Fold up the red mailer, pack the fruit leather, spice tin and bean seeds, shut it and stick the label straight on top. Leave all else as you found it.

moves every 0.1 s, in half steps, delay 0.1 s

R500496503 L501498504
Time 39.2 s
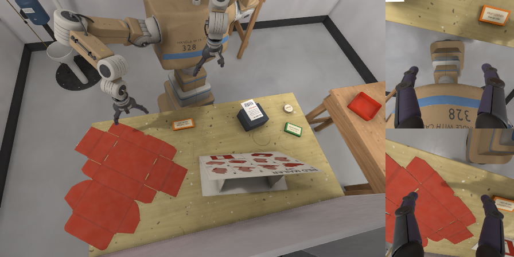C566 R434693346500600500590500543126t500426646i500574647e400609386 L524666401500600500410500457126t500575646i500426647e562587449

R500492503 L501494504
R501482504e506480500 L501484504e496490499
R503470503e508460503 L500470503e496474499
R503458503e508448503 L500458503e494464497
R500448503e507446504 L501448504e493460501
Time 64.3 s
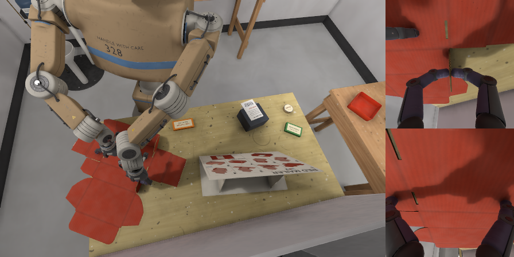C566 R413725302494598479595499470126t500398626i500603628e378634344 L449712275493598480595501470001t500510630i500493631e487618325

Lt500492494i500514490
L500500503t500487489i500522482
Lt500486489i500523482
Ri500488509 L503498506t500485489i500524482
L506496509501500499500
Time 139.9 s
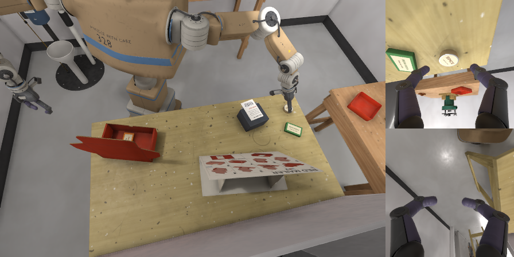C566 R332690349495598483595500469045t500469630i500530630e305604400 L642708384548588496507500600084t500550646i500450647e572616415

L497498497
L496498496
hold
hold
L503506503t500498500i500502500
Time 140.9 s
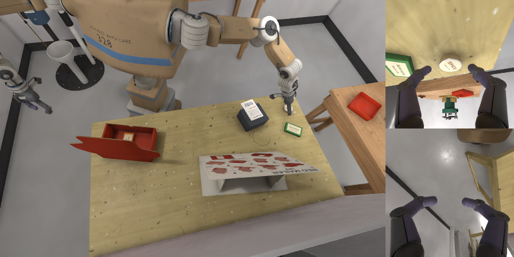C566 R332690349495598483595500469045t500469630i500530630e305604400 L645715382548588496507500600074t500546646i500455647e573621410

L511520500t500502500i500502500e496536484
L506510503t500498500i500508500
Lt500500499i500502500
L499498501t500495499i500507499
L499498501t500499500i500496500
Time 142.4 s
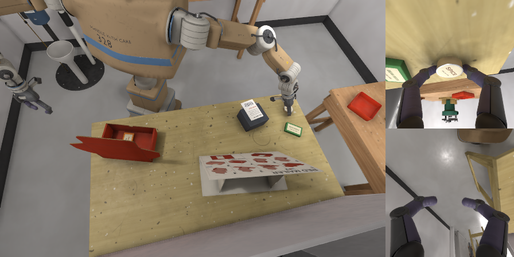C566 R332690349495598483595500469045t500469630i500530630e305604400 L648719382548588496507500600047t500533646i500469646e572628406

hold
hold
Li500515497
hold
L499496504
L499496507
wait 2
L499496501
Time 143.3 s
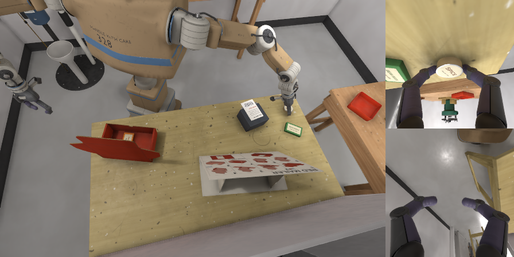C566 R332690349495598483595500469045t500469630i500530630e305604400 L648719383548588496507500600047t500532646i500468646e572628407

L499494501
L499484501
L499470501
L496448501500502500500
L489430497501504501500
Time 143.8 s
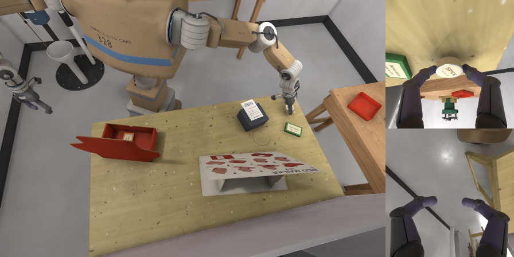C566 R332690349495598483595500469045t500469630i500530630e305604400 L647715383548588496508500600047t500532646i500468646e572626408

L469426486504514507500
L445436470504526513500
L420448456507536518500
L403456447508544523500
L394464444508548523500
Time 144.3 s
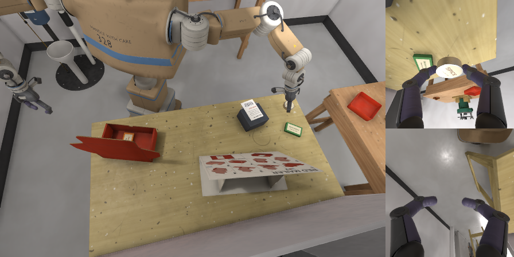C566 R332690349495598483595500469045t500469630i500530630e305604400 L634699375538592491529497596047t500532646i500468646e572611415

L393466445508548523500e500468497
L390470448507548521500
L387474451506546520500
L386480452506546520500
L383486452506548520500
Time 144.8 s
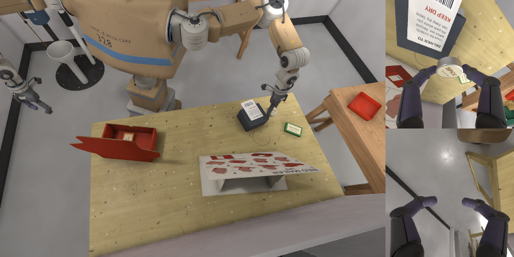C566 R332690349495598483595500469045t500469630i500530630e305604400 L604692361516598487566499575047t500532646i500468646e572602415

L382490454506548520500
L382494457503548520500e510506470
L380496458503548520500e512512466
L379498459501548518500
L380498461501548518500
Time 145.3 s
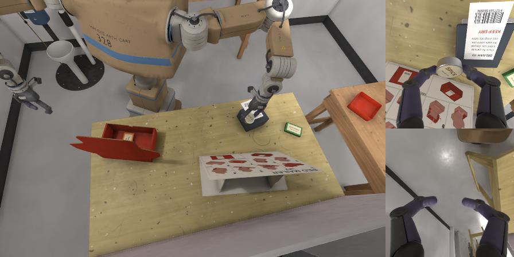C566 R332691349495598483595500469045t500469630i500530630e305604400 L573691349495599489591509540047t500532646i500468646e574600407

L377498461500548517500
L377500464498548518500
L377500467498548518500
L380498469497546517500
L376496468496548516500
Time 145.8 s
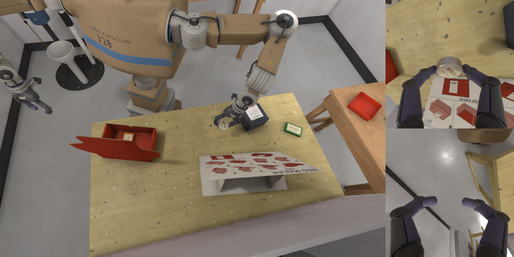C566 R332690349495598483595500469045t500469630i500530630e305604400 L540691339477597495597523497047t500532646i500468646e576603391

L377496469494548514500
L379496474494546514500
L376496476491546514500
L377494478491544514500
L377494481490542513500
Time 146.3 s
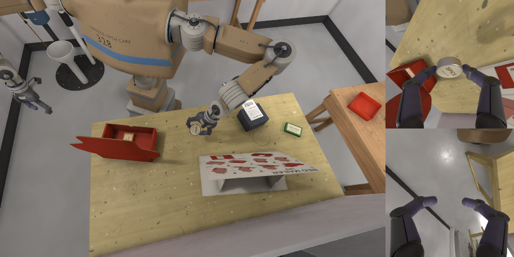C566 R332690349495598483595500469045t500469630i500530630e305604400 L507691332464593503583533456047t500532646i500468646e572609365

L376494482489542511500e443520399
L376494485486542511500e431516402
L377494486483542511500e423510407
L376496491483540508500e410516412
L373496491480538508500e400518419
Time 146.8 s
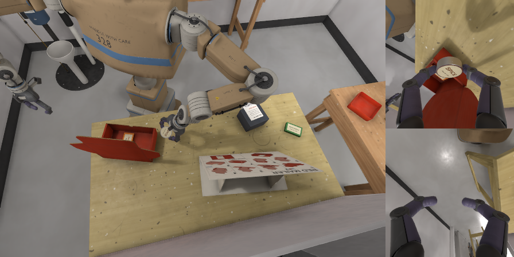C566 R332691349495598483595500469045t500469630i500530630e305604400 L473690327458590508556533424047t500532646i500468646e556614339

L377500492480536508500e397520433
L377504492480536508500e393520443
L374506492477534508500e387514451
L377506495476532507500
L377506495476532507500
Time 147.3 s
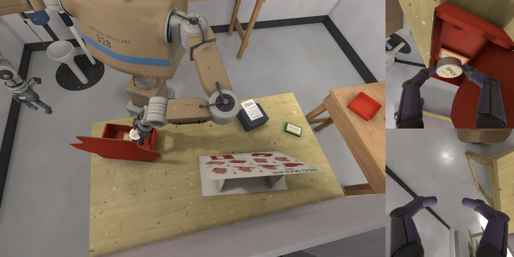C566 R331691349495598483595500469045t500469630i500530630e305604401 L439692325454589506525520405047t500532646i500468646e527619321

L380510495475530505500
L397522495477524505500
L419536495482520504500
L453554495489512503500
L480570497493504501500
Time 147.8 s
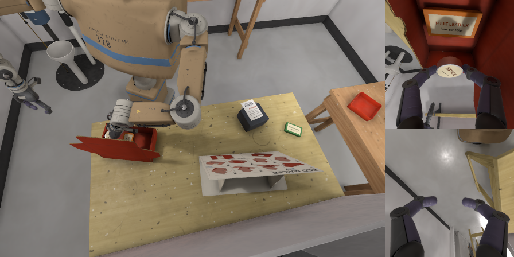C566 R331691349495598483595499469045t500469630i500530630e305604401 L412698323452588502501502400047t500532646i500468646e500623318

L496578499496500501500
L504572499
L506556500
L506536500
L506516500
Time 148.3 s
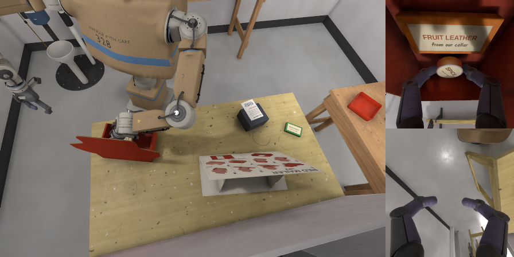C566 R331690349495598483595500469045t500469630i500530630e305604401 L410716323452588500500500400047t500532646i500468646e495634321

hold
hold
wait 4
L504498501
hold
L504496501
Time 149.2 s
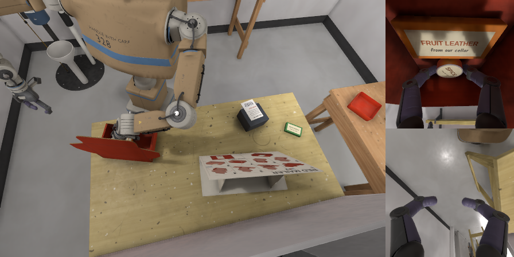C566 R331691349495598483595499469045t500469630i500530630e305604401 L410718323452588500500500400047t500532646i500468646e496636322

Le496494499
hold
L501498501
L503504503
hold
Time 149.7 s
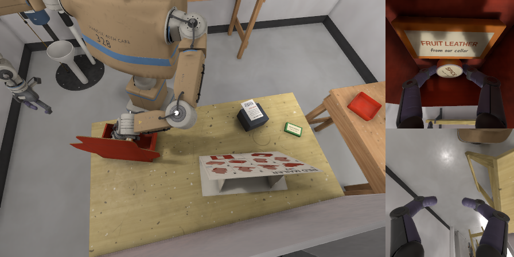C566 R331691349495598483595499469045t500469630i500530630e305604401 L410718323452588500500500400047t500532646i500468646e496635322

L504500501
L503498500
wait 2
Lt500494499i500508499
L503494503t500501500i500501500
Lt500502500i500498500
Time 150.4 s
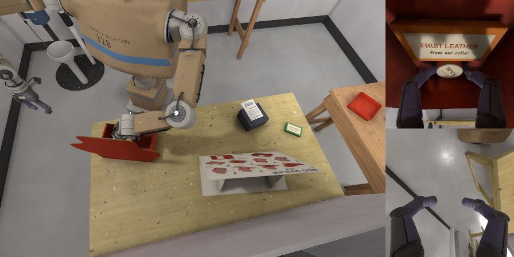C566 R331691349495598483595499469045t500469630i500530630e305604401 L410719323452588500500500400047t500532646i500468647e495636322

Lt500504500i500496500
Lt500510500i500490500
Lt500519500i500481500
L503496500t500515500i500485500
L503492500
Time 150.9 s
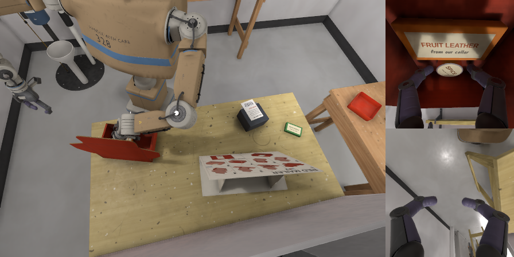C566 R331691349495598483595499469045t500469630i500530630e305604401 L410718323452588500500500400076t500547646i500454647e496635322

L501468501
L503440503
L504414501
L510398501
L535412505504494499500
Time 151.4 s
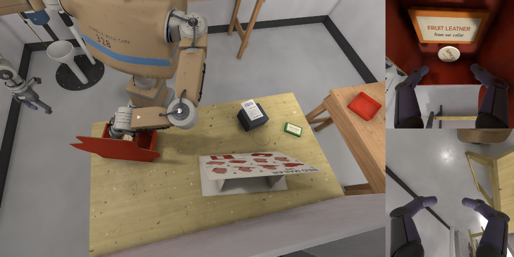C566 R331691349495598483595499469045t500469630i500530630e305604401 L411704323451587499500499400086t500552646i500449647e497629320

L562438506509486497500e554456489
L595462505514480497500
L617482508517476494500
L629492508517472494500
L630496504517470494500
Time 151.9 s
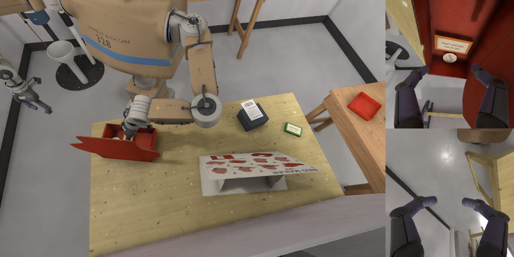C566 R331690349495598483595499469045t500469630i500530630e305604401 L432692324454589500517509402086t500552646i500449647e515620318

L632498502516468493500
L629500502513466493500
L629504502513464493500
L627506501514464492500
L630508501513462490500
